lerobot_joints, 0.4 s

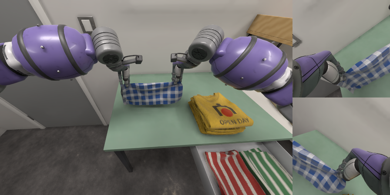R joints 106 43 -64 106 53 -86 53, 584 -142 968, 0 0 -100, 100 6 0, 0, tips 14 38 125, 21 49 125, 2 47 125, -13 47 122. L joints 124 38 -89 108 58 -82 75, 569 93 967, 0 0 -100, -100 -6 0, 0, tips 15 -36 124, 21 -49 125, 8 -49 125, -13 -47 122. Torso joints 369. Base. Head 0 45. Camera 186 0 1250, 71 0 -71, 0 -100 0
{"right_j1.pos": 105.5, "right_j2.pos": 43.2, "right_j3.pos": -63.9, "right_j4.pos": 106.5, "right_j5.pos": 53.4, "right_j6.pos": -85.8, "right_j7.pos": 52.6, "right_grip.pos": 0, "right_thumb_x.pos": 14.3, "right_thumb_y.pos": 38.2, "right_thumb_z.pos": 124.6, "right_index_x.pos": 21.4, "right_index_y.pos": 49.1, "right_index_z.pos": 125.3, "right_middle_x.pos": 2.3, "right_middle_y.pos": 46.9, "right_middle_z.pos": 125.0, "right_ring_x.pos": -12.8, "right_ring_y.pos": 46.6, "right_ring_z.pos": 121.9, "left_j1.pos": 124.5, "left_j2.pos": 38.2, "left_j3.pos": -88.8, "left_j4.pos": 108.5, "left_j5.pos": 58.2, "left_j6.pos": -82.1, "left_j7.pos": 75.4, "left_grip.pos": 0, "left_thumb_x.pos": 15.5, "left_thumb_y.pos": -36.2, "left_thumb_z.pos": 124.5, "left_index_x.pos": 21.0, "left_index_y.pos": -49.2, "left_index_z.pos": 125.3, "left_middle_x.pos": 7.7, "left_middle_y.pos": -48.6, "left_middle_z.pos": 125.4, "left_ring_x.pos": -12.6, "left_ring_y.pos": -47.2, "left_ring_z.pos": 121.8, "t1.pos": 368.5, "forward.pos": 0.0, "left.pos": 0.0, "turn_left.pos": 0.0, "pan.pos": -0.1, "tilt.pos": 44.9}

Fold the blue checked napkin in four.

{"right_j1.pos": 106.4, "right_j2.pos": 43.0, "right_j3.pos": -63.3, "right_j4.pos": 106.5, "right_j5.pos": 54.3, "right_j6.pos": -86.9, "right_j7.pos": 52.3, "right_grip.pos": 0, "right_thumb_x.pos": 19.4, "right_thumb_y.pos": 73.8, "right_thumb_z.pos": 106.3, "right_index_x.pos": 18.4, "right_index_y.pos": 27.5, "right_index_z.pos": 114.1, "right_middle_x.pos": 4.9, "right_middle_y.pos": 37.2, "right_middle_z.pos": 119.8, "right_ring_x.pos": -12.8, "right_ring_y.pos": 46.6, "right_ring_z.pos": 121.9, "left_j1.pos": 125.2, "left_j2.pos": 38.2, "left_j3.pos": -88.1, "left_j4.pos": 108.5, "left_j5.pos": 59.3, "left_j6.pos": -83.0, "left_j7.pos": 74.9, "left_grip.pos": 0, "left_thumb_x.pos": 19.4, "left_thumb_y.pos": -71.7, "left_thumb_z.pos": 106.9, "left_index_x.pos": 18.8, "left_index_y.pos": -27.3, "left_index_z.pos": 114.2, "left_middle_x.pos": 4.6, "left_middle_y.pos": -37.9, "left_middle_z.pos": 119.6, "left_ring_x.pos": -12.6, "left_ring_y.pos": -47.6, "left_ring_z.pos": 121.7, "t1.pos": 368.5, "forward.pos": 0.1, "left.pos": 0.0, "turn_left.pos": 0.0, "pan.pos": -0.1, "tilt.pos": 44.9}
